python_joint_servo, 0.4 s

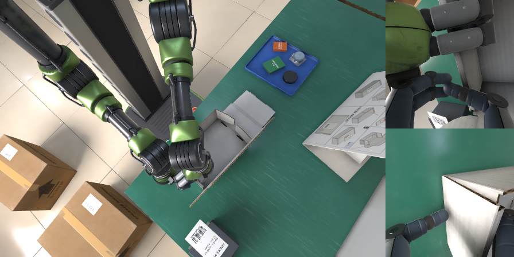R joints 3 -6 92 -15 -79 -85, 455 -209 16, 17 41 -89, 2 91 42, 11, tips 0 -10 127, 12 18 130, -12 18 131. L joints -44 36 45 -14 -77 -67, 509 -241 81, -9 -49 -87, 44 76 -48, 0, tips 0 0 124, 12 -6 130, -12 -6 130. Torso joints 688. Base. Camera 627 -229 846, -29 18 -94, 76 64 -11
right.servo_j([0.048, -0.099, 1.610, -0.269, -1.383, -1.479])
right.gripper.move(0.011)
right.move_thumb(0.000, -0.010, 0.127)
right.move_index(0.012, 0.018, 0.130)
right.move_middle(-0.012, 0.018, 0.131)
left.servo_j([-0.770, 0.630, 0.780, -0.238, -1.340, -1.178])
left.gripper.move(0.000)
left.move_thumb(0.000, 0.000, 0.124)
left.move_index(0.012, -0.006, 0.130)
left.move_middle(-0.012, -0.006, 0.130)
torso.move(0.688)
base.move(0.000, 0.000, 0.000)

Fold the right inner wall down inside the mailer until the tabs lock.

right.servo_j([0.056, -0.091, 1.603, -0.266, -1.382, -1.487])
right.move_index(0.012, 0.017, 0.129)
right.move_middle(-0.012, 0.017, 0.131)
left.servo_j([-0.759, 0.642, 0.713, -0.210, -1.285, -1.189])
left.move_thumb(0.000, 0.006, 0.128)
left.move_index(0.012, -0.003, 0.130)
left.move_middle(-0.012, -0.004, 0.130)
torso.move(0.686)
